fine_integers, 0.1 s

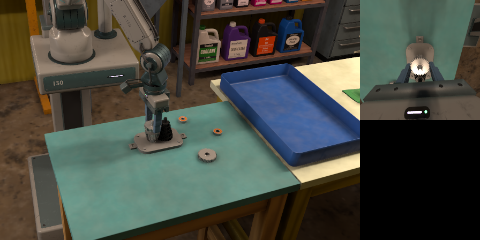R 472 176 877, 0 0 -100, -99 -13 0, 48. Base. Camera 1511 -169 1676, -75 31 -58, 34 94 7
47186,17621,87659,23589,-20716,-19,4785,0,0,0

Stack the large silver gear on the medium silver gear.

47189,17629,86587,23595,-20723,-7,3785,-16,0,0
